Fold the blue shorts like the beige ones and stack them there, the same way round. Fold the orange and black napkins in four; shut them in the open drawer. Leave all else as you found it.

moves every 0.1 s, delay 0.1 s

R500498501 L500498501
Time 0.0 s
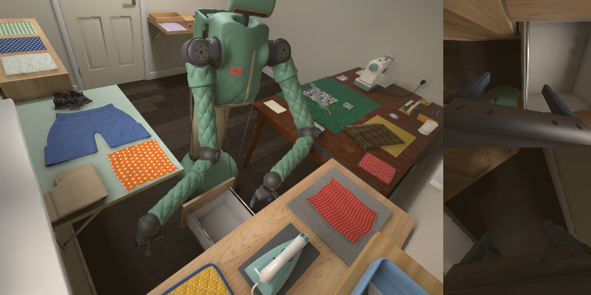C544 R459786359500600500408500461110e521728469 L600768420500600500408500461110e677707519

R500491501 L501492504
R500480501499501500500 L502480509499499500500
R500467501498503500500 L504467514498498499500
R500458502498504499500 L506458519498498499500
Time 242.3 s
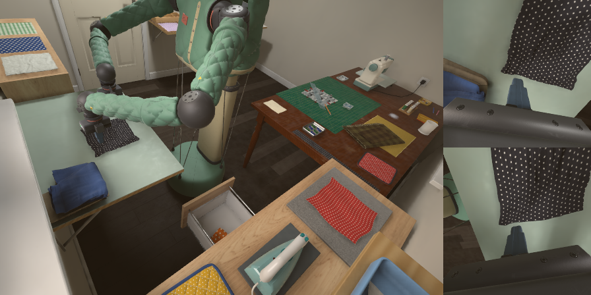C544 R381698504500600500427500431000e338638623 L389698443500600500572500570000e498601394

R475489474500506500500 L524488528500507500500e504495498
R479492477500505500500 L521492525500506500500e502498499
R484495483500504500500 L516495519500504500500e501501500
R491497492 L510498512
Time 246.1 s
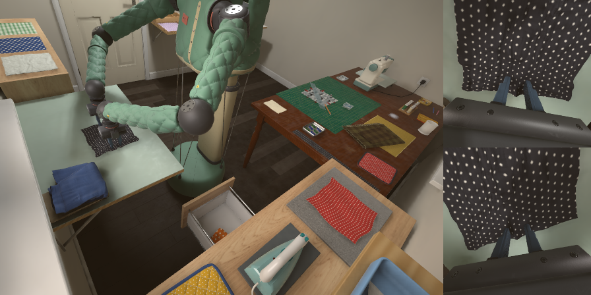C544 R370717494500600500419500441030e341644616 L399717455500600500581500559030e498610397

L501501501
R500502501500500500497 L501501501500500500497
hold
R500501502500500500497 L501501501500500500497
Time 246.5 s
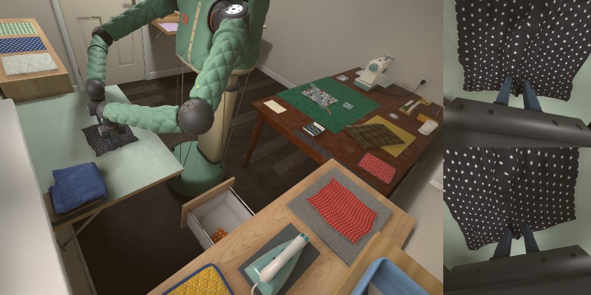C544 R370717494500600500419500441024e341644616 L399717455500600500581500559024e498610397

hold
R501502501500500500497 L501502501500500500497
hold
R501502502500500500497 L501501501500500500497
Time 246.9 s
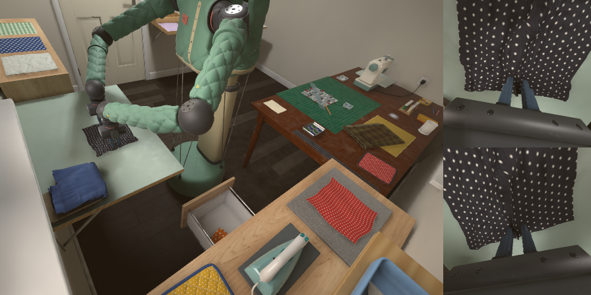C544 R370717494500600500419500441018e341644616 L399717455500600500581500559019e498610397

hold
R501502501500500500497 L501501501500500500497
hold
R501502502499500500497 L501502501500500500497
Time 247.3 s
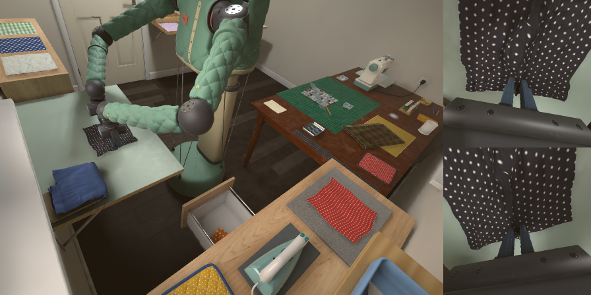C544 R370717494500600500419500441013e341644616 L399717455500600500581500559013e498610397

hold
R500502502500500500497 L501501501500500500497
R500502501
R500502501500500500497 L501501501500500500497
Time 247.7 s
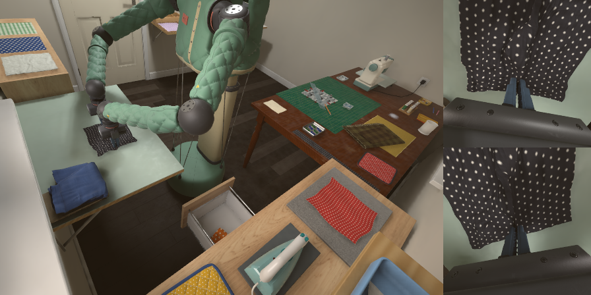C544 R370717495500600499419500441004e341644616 L399717455500600500581500559006e498610397

L501502501
hold
L501501501
hold
R501501501500501500508
hold
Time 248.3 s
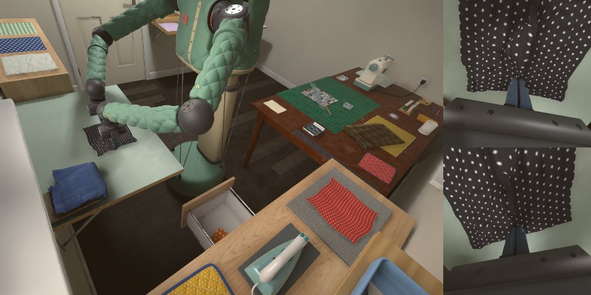C544 R370717494500600500419500441002e341644616 L399717455500600500581500559002e498610397

L501502501
hold
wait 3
R500496502500500500504 L501496501500500500497
R500490502 L502490501
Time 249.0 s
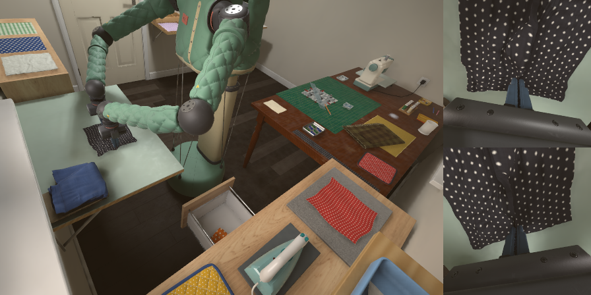C544 R370717494500600500419500442002e341644616 L399717455500600500581500559002e498610397

R501482502 L501482501
R501477502 L501477501500500500504
R501475502 L501475501
R501475501 L501475501
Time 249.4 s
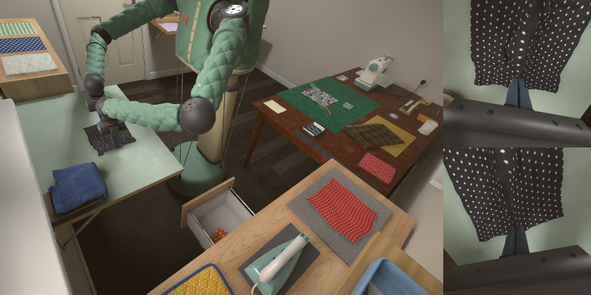C544 R370710495500600500419499442002e340642617 L399710454500600500581500559002e500607395

R500475500 L500475499
R500475500 L500475499e498487497
R500474499 L500474498
R499474499 L499473498
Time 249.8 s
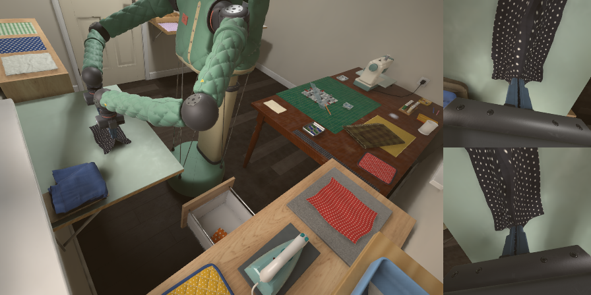C544 R370700495500600500419500442002e338638617 L399700454500600500581500559002e501602394

R499474498 L499474498
R499477497500499500500 L498476498
R498481495500499501500 L498481497499500501500
R497485494499499502500 L497486495498500502500
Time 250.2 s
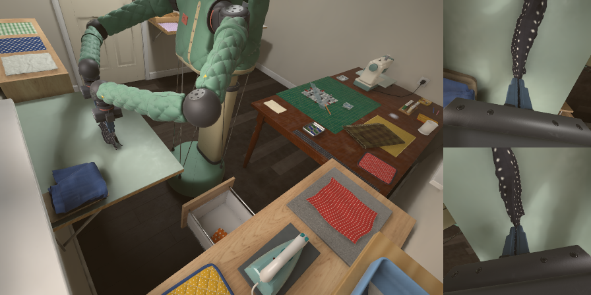C544 R369690493500600500419499441002e336635615 L398690453500600500581500559002e502597392

R494488491497499505500 L495488491497499505500
R491490486495499507500 L493489487495498507500
R489491481494498508500 L491491483494498508500
R487493479494498508500e498494485 L489493482494498508500e501496499
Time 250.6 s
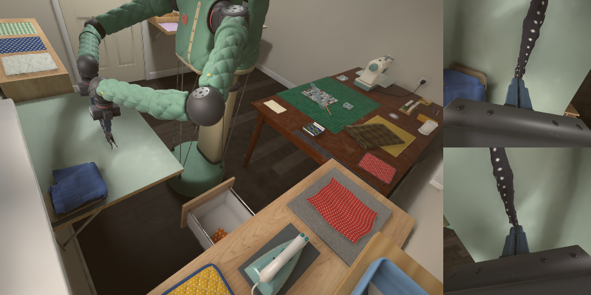C544 R366685488492600495420491440002e335632612 L396685448493600495580509560002e505595391

R487495481495498506500 L490496483495498507500
R490497486496499504500 L493497487497499504500
R495498492 L496498493498500502500
L499498499499500501500
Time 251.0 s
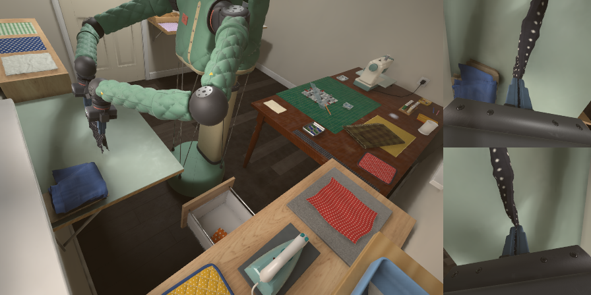C544 R361684480485598488423481439002e334630608 L392684441485598489577519560002e507593391

R500499502500500501500
hold
hold
hold
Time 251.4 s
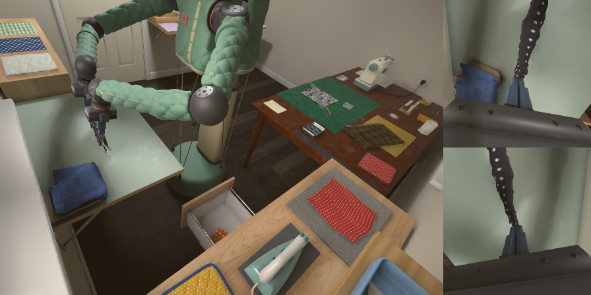C544 R361684480484598488423480439002e334630608 L392684441484598488577520560002e507593391

hold
hold
hold
hold
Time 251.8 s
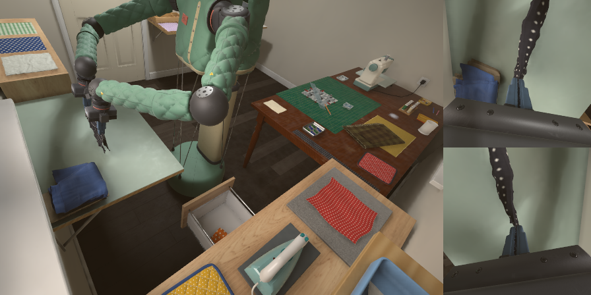C544 R361684480484598488423480439002e334630608 L392684441485598488577519560002e507593391

hold
hold
hold
hold
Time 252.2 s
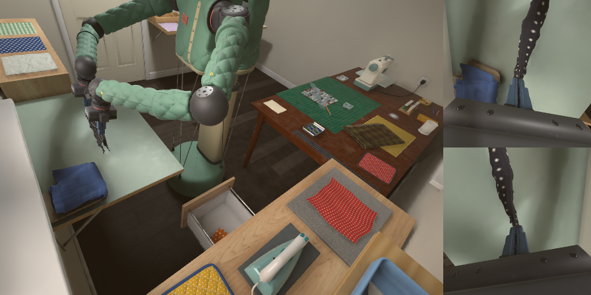C544 R361684480484598488423480439002e334630608 L392684441485598488577519560002e507593391

hold
hold
hold
R502501502498500501500 L502502503499500501500
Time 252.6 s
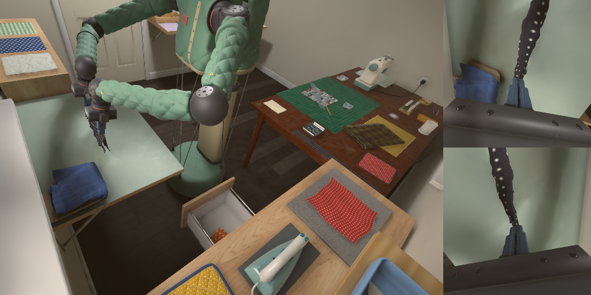C544 R361684480484598488423480439002e334630608 L392684441485598488577519560002e507593391

R504505504497500502500 L504505505498500503500
R506509506497500504500 L506509506497500504500
R508510506496500505500 L507510507496500505500
R508511507496500505500 L508511508495500505500
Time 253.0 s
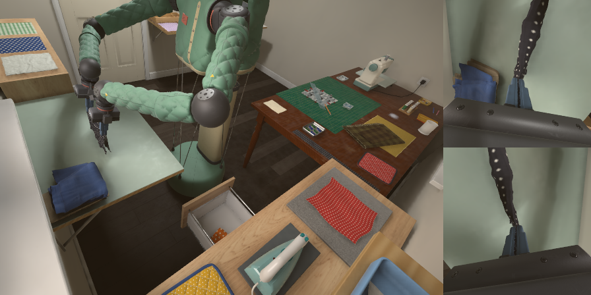C544 R363687481480597485424475440002e335632610 L393687442481597485576524560002e509595391

R509511508496500505500 L509510509495500505500
R509510508496500505500 L509510508496500505500
R510509508496500505500 L509509509497500505500
R511508509496500505500 L510508509496500505500
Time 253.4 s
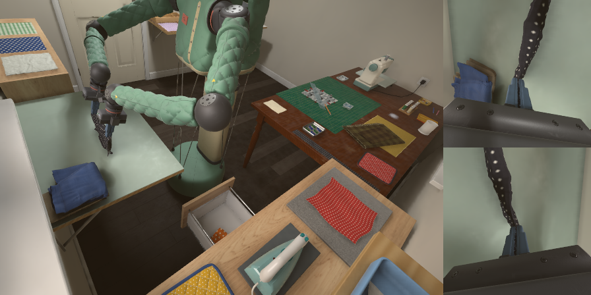C544 R366692484474594479426466442002e336635613 L397692445474594479574534558002e511599391

R511508509496500505500 L511508509496500505500
R511508509496500505500 L511507509496500505500
R511508510496500505500 L511508509496500505500e503509502
R511508510496500505500 L511508510496500505500e502509502
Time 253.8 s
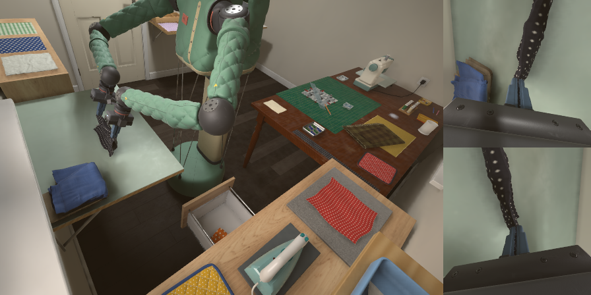C544 R371696487467591474429458444002e338639616 L401696448467591474572542556002e514603392

R510507509496500505500 L510507509496500505500e503510502
R510509509496500504500 L511508509496500505500e503512503
R510509509496500504500 L511509509496500505500
R510508509496500505500 L510509509496500505500
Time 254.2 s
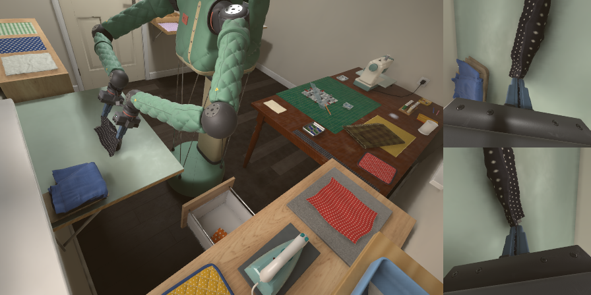C544 R375700491461587469432450447002e340642620 L406700452461587469568550553002e517607393

R510508509497500505500 L510508509496500505500
R511509509497500505500 L510508509496500505500
R511509508496500505500 L511509509497500505500
R511509509496500505500e505507503 L511509509497500505500
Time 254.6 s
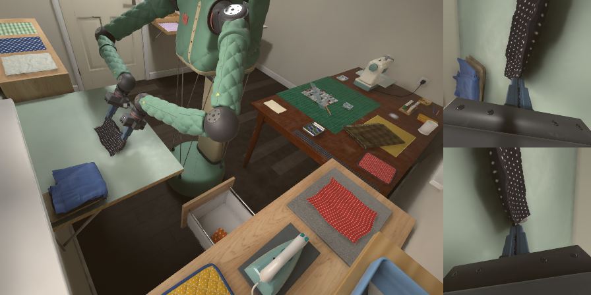C544 R379704494455582465435443449002e343646623 L410704455455582465564557550002e519612394

R510508509496500504500 L510508508496500504500
R510508509496500504500 L510508509496500504500
R510508509497500504500 L510508510496500504500
R511508509497500505500 L511507509496500505500
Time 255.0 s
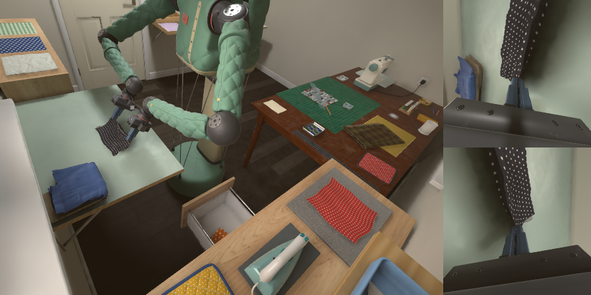C544 R384708497450577460439436453002e345649625 L414708458450577461561564548002e522618396

R511508509497500505500 L511508509497500504500e501510504
R511508509497500504500 L511508509497500504500e500509503
R511508509497500503500 L511508509497500504500
R509506508497500503500 L509506508498500503500
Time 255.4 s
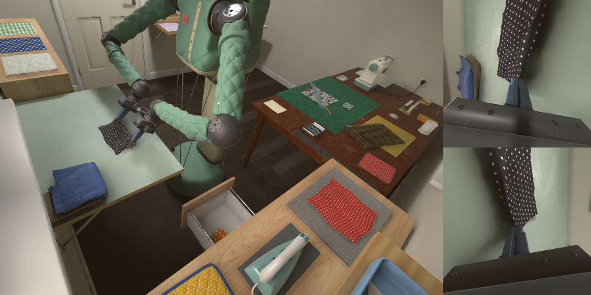C544 R388712501446572457443431455002e348653627 L419712462445572457557569544002e523622397

R506503506 L506503506498500502500
R504501503499500501500 L503501504
hold
R500499501
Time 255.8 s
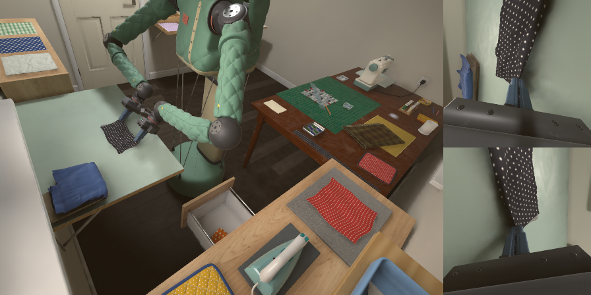C544 R390713502444570455445428457002e350655629 L421713464444570456555572543002e525626399

hold
hold
hold
R501499501500500501517 L501499501500500500517
hold
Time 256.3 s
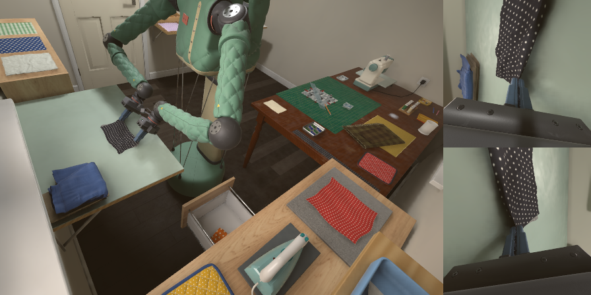C544 R390713503444570456445428457002e350655629 L421713464444570456555572543002e524626399

hold
hold
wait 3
R500498502
hold
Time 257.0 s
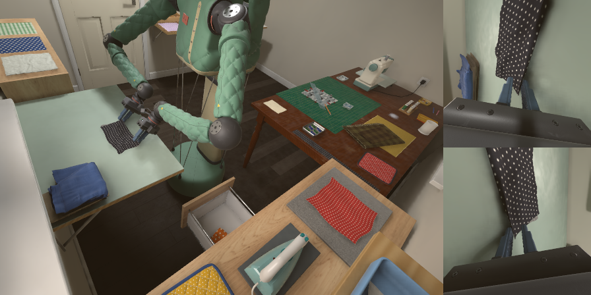C544 R390713502443570456445428457019e350656628 L421713463444570456555572543019e525626399

L501498502
hold
hold
L500498501
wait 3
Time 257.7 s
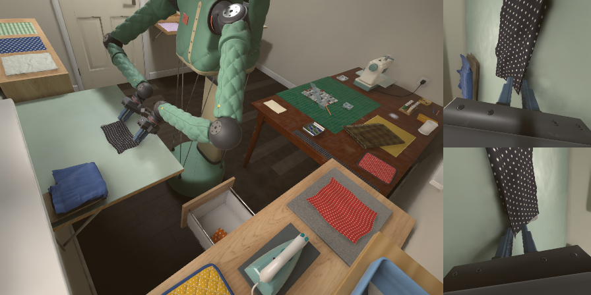C544 R390713503443570456445428457019e350656629 L421713464444570456555572543019e525626399

R505497505e499498498 L505496504
R510494509500501500500 L510494508
R512491510501501499500 L512491510501500499500
R511489510503500497500 L511488510502501498500
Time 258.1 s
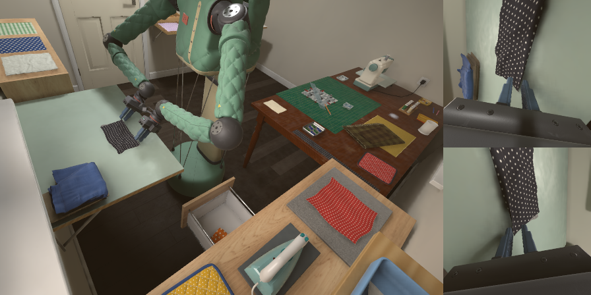C544 R393712505443570456445428457019e350655629 L423712465444570456555571543019e526626399

R509484508505500493500 L509484507505500494500
R506482506507500490500 L507482506507500490500e497481492
R504479504508500489500 L504479504508500489500e494477491
R502479503509500489500 L502478504508500488500
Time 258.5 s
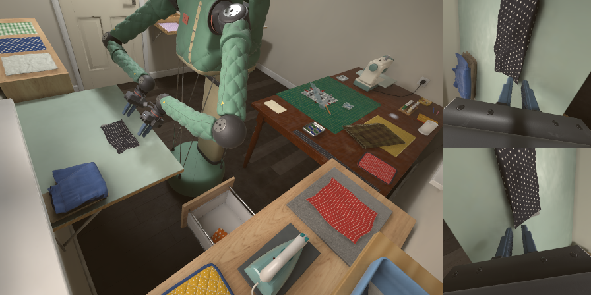C544 R396706507451579462438438452019e349654629 L427706468451578462562562548019e527621397

R501479503509500489500 L501479502509500488500
R498481502508500488500 L500481500509500489500
R495482502508500488500 L500482496509500489500
R492482501509500489500e489484494 L498482493508500488500
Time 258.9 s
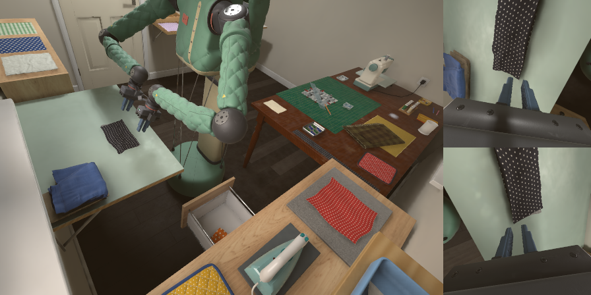C544 R396698508465590473429456445019e345650627 L427698468464589473570545555019e526613394

R490483500509500489500e489483493 L497483490508500488500
R488484499508501489500 L495484489508500489500
R488487500507501491500 L496487491507500491500
R491490500505500493500 L496490493505500494500
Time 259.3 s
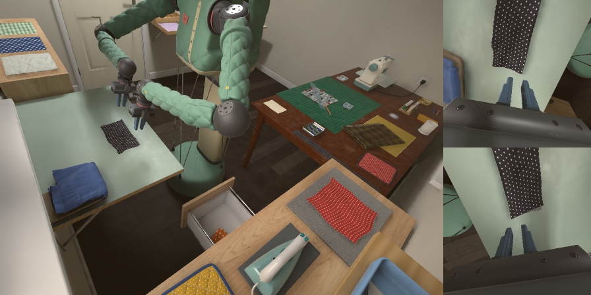C544 R391691507480597485423474441019e341643625 L426691463480597484576526559019e526603391

R495494500 L498494496503500496500
L500497500
hold
hold
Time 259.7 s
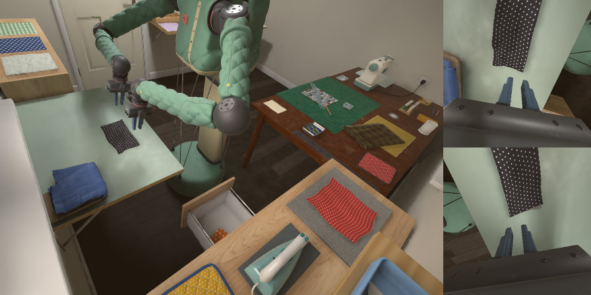C544 R389690507484598488422480440019e340641625 L425690462484598488577520560019e525600390

R497498505499500499540 L498499501499504500525
R493497509498499497540 L495499500499508499500
R489497513496499496540 L492499501500511498500
R488497515495499495540 L491500502500513497500e485493499
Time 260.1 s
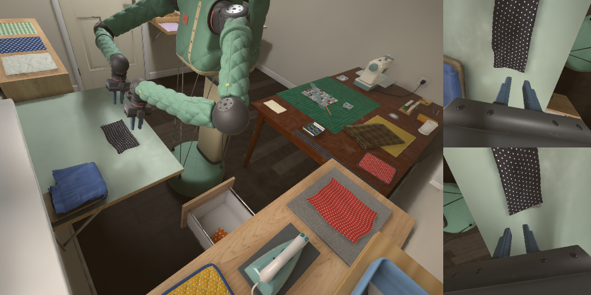C544 R388689509487598486422481440036e340640628 L423690461484598488582520554035e524600390

R488497516495499494520 L490500503500515497500
R488497515495499494500 L490500502499515497500
R488497514495500494500 L491502502499515497500
R488497513495500494500 L491502503500515497500
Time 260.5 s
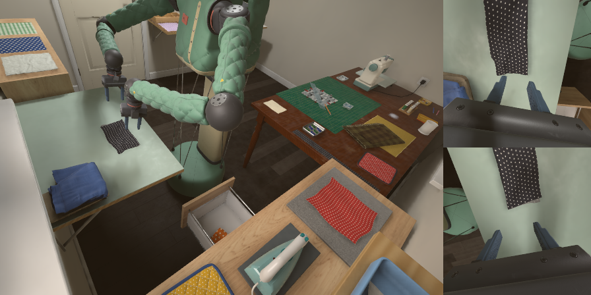C544 R382688515495598479422483440066e339637642 L419690462487599491592516536044e519597390

R488497512495499495500 L490502503500515497500
R488498512495499495500 L491502503500515497500
R488497512495499494500 L491503503500515497500
R489497512495499494500 L491503503500515497500
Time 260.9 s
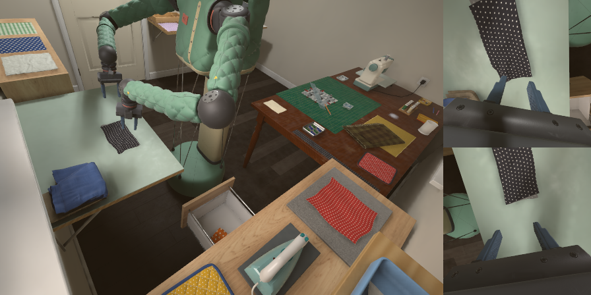C544 R377688520503596472421485441066e340633655 L415692463490599494598511514044e513596390

R489498511495499494500 L491503504499515497500e478496503
R489498510495499494500 L491503504499515497500e478495503
R489498509495499494500 L491504504500515497500e480497503
R489498509495500495500 L491504504500515497500
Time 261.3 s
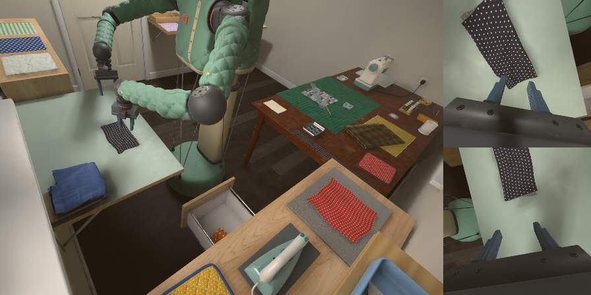C544 R372687524512593466421488440066e342628665 L411694464493600495600507493044e506594391

R489498508495500495500 L491504505500515498500
R490498507495499494500 L492504505500515498500
R490499507495499494500 L492505505500515498500
R490499507495499494500 L492505505500515499500
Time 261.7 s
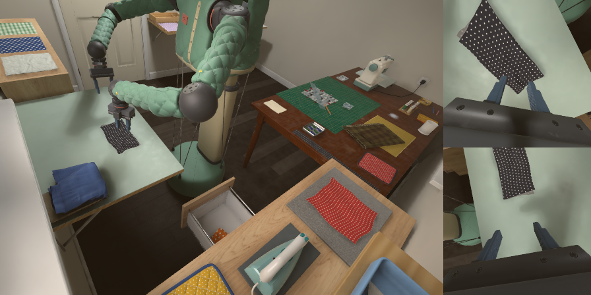C544 R367687527520589459420491440066e343624674 L407696466496600497596503471044e499593392

R490499506496499494500 L492506506500515499500
R490499505496499494500 L492507507501516499500
R490499505496499494500 L491508507501516499500
R490498505495499494500 L491508507500515499500e480500506
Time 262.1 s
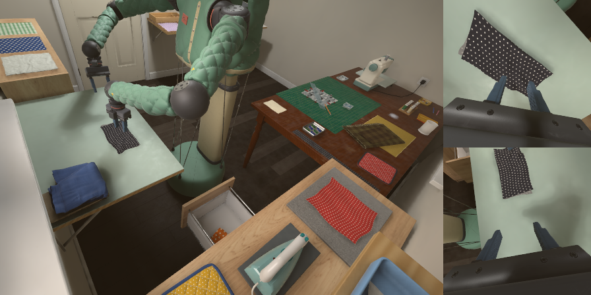C544 R362687530529584454420494440066e345621679 L402699468497600498587502450044e493594394

R490498504495499494500 L492509508500515499500e478502508
R491498504496499494500 L492509508500515499500e478501508
R491499503496499494500 L492510510501515499500e478504509
R491498502496500494500 L491509509501514499500e481505508
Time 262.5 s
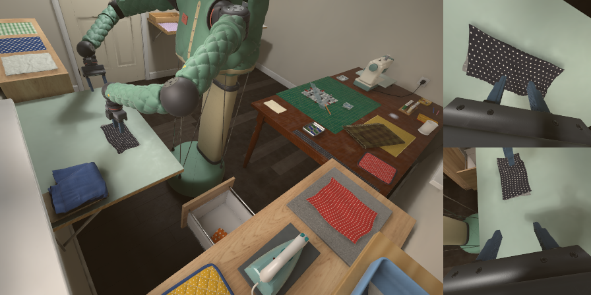C544 R357687532537578450421498439066e346620683 L398704472499600499574500432044e485594396

R492498501496500495500 L494507507500512499500
R495498501497500497500e499501497 L496505504500509500500
L498502503500505500500
hold
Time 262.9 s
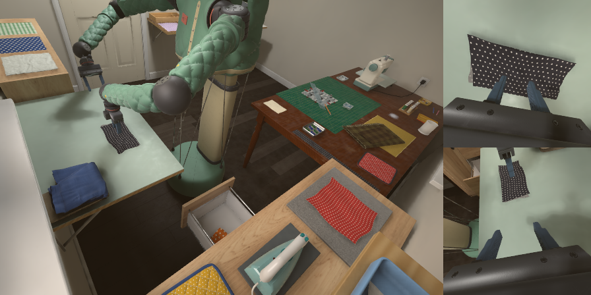C544 R354687532542573446421500439066e347620684 L395707475500600500562500421044e479595399

hold
hold
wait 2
R502499499 L502499499
hold
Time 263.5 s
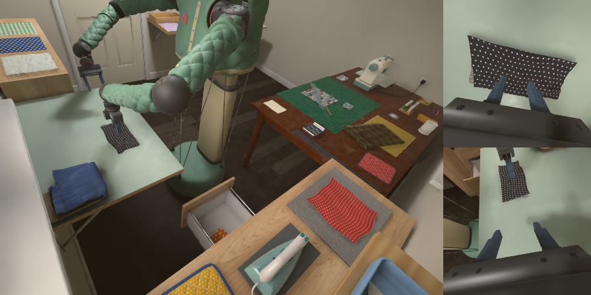C544 R354687532542573446421500439066e347619684 L395707475500600499562500421044e478595399

hold
hold
L503506500
L503514500
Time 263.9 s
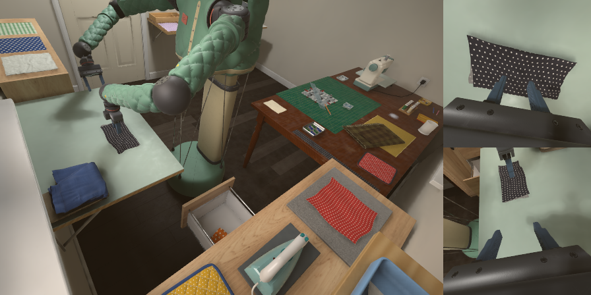C544 R354687532542573446421500439066e347619684 L395707475500600499562500421044e479595399

L504518500
L503516499
L502509499
L502503500
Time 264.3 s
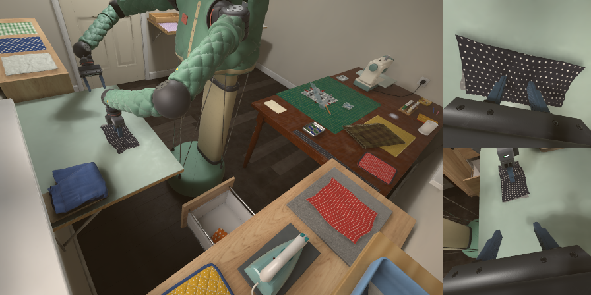C544 R354687532542573446421500439066e347619684 L396714474500600499562500421044e479599400

hold
hold
hold
L501500500
L501501500
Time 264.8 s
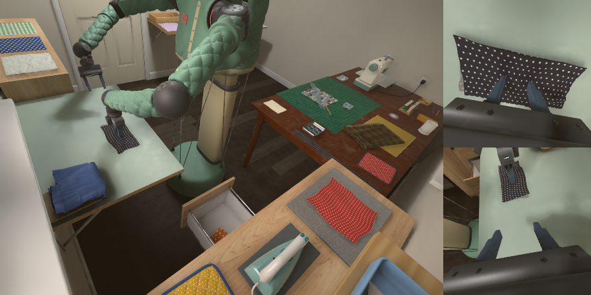C544 R354687532542573446421500439066e347619684 L396715475500600499562500421044e479599400

L501502500
L501502500
L502502500
L502502500
